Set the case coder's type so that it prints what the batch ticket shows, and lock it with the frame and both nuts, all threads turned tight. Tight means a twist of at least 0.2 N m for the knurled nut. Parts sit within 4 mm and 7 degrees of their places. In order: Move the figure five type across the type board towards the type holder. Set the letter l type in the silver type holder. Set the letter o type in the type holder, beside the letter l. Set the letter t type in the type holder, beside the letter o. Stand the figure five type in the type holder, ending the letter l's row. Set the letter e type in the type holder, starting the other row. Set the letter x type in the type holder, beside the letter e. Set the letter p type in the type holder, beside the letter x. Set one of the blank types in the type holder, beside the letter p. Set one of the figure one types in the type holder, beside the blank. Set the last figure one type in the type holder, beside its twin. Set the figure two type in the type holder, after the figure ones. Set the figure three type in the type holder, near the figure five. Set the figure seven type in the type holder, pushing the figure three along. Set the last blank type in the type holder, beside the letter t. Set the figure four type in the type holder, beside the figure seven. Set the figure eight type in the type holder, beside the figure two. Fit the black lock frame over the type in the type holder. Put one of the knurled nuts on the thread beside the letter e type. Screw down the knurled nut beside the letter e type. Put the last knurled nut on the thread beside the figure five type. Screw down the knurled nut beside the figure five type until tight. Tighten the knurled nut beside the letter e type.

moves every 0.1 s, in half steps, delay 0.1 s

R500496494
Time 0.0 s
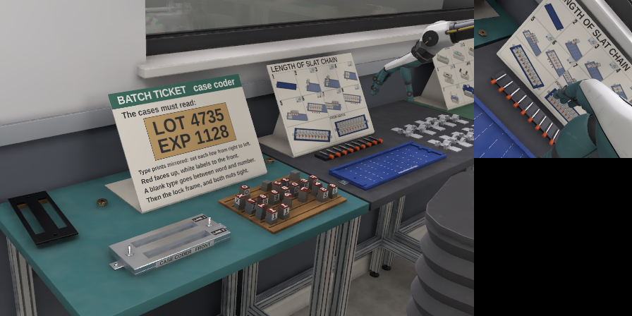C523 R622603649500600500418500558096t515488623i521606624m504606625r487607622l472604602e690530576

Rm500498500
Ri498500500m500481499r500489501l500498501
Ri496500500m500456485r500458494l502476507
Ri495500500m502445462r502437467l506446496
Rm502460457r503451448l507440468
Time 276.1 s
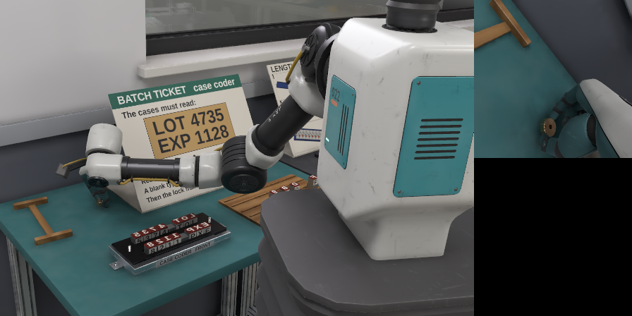C523 R421652550519597517435500576013t515528625i515566626m506544574r490540566l479539560e508606508

Rt500507498i501491497m500500498r500501499l500500499
Rt501512496i502486495m500500497r500500497l501500497
Rt501515496i502486495m500500497
R501484498i502487496m500500497r500500497l501501497
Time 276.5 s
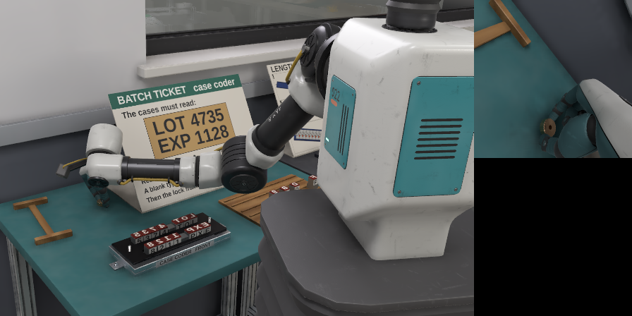C523 R422652550519597517435500576011t515528624i515563625m507544572r490540564l479539558e508606508

R501462498t501512497i502489497m500500497r500500497
R500434494t501508498i501494498m500500497r500500497l500500498
R501414483t501506499i501495499m500500497r500500497l500500498
R501412457500496500500m500500497r500501498l500500498
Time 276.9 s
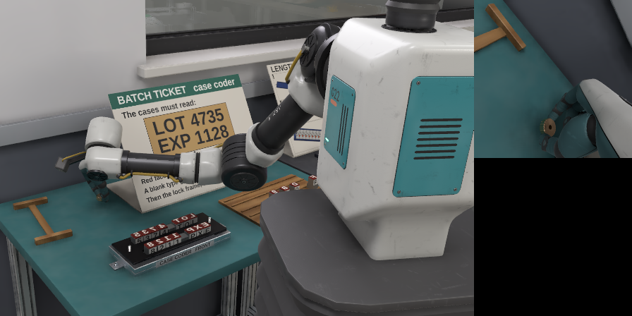C523 R421645549519597517435500576011t515528624i515564625m507544568r490540560l479540555e508604511

R499428424500494500500t501507499i501493499m500500497l500501498
R498446395500492500500t500508498i501491498m500500497r500501499
R497460382500492500500t500510497i501489497m500501498r500501498l500501499
R497466382501492498500t500511497i501488497m500501498l500501499
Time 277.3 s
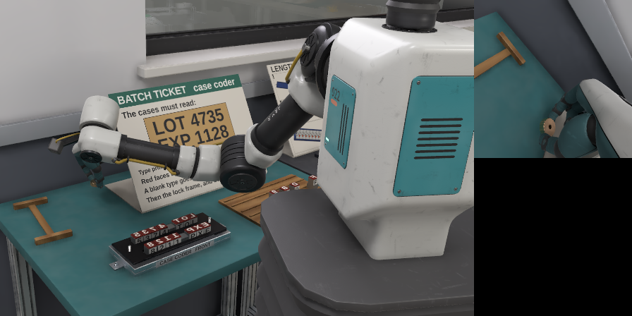C523 R421632534518597518432499573011t516529624i515564626m507544565r490541558l478541553e506608503

R496470384499492497500t501512497i502487496l500501499
R496474386498492499500t501514496i502486495r499501499
R497480393500492500500t501509498i502490497l500500499
R499492404500492500500t500506499i501494499r500501499
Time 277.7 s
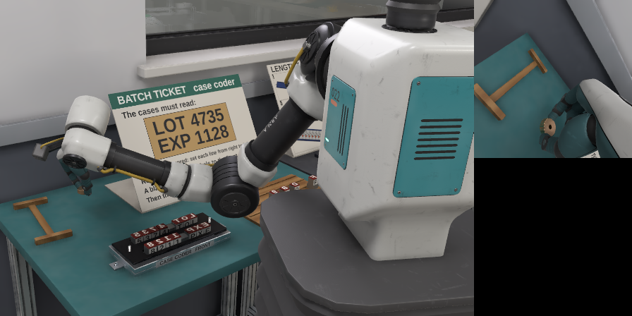C523 R420627512518597518428500569011t515529624i515564625m507545563r490542557l478542552e502612484

R499510424500494500500m500500501r500501500l501500500
R501516451500496500500r500500501l501500501
R501510477i501493498
hold
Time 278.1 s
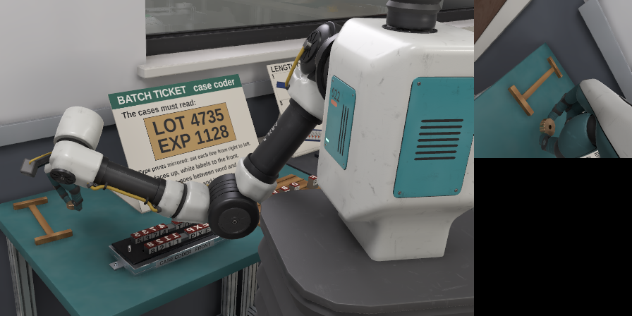C523 R420629499517597519425500567012t515528624i515565626m507545564r490542557l479542552e503614474

hold
R503496499
Rm500499501l500499501
hold
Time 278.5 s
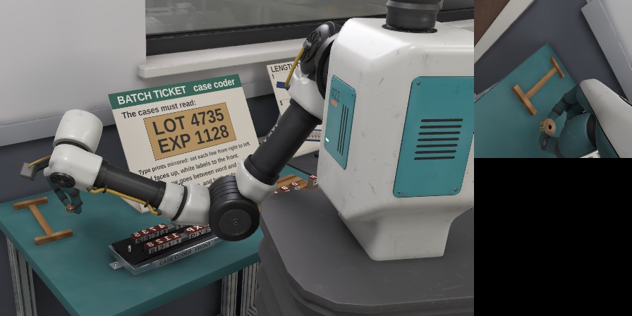C523 R420629499517597519425500567011t515528624i515564626m507544565r490542558l478541553e503614474

R503496497
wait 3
B497499499
B488498495
R506496500 B476496490
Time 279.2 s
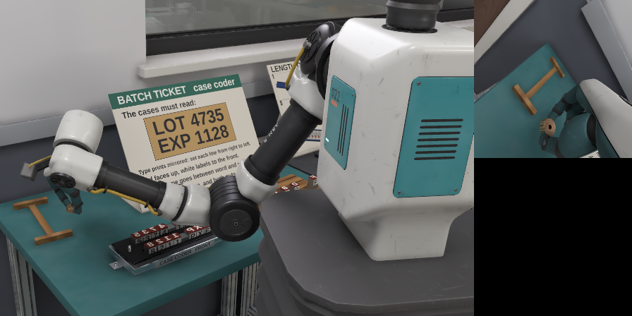C523 R420629499517597519425500567011t515528624i515564626m507544565r490542558l478541553e505614475

B463493485
B453491481
R508494501 B443489477
B439489475
